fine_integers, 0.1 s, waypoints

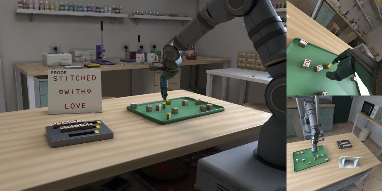R 575 -16 61, -1 1 -100, 88 -47 -1, 17, tips 12 19 104, 13 60 105, 6 37 62. Base. Camera -278 638 307, 82 -53 -22, -54 -84 1
57465,-1556,6054,-26839,-16046,-24,1700,1224,1870,10437,1268,5990,10542,561,3670,6212,0,0,0

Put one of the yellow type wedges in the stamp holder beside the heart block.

57980,-3368,5970,-27004,-15862,3,1737,1238,1851,10440,1272,6017,10542,556,3719,6146,2,17,0
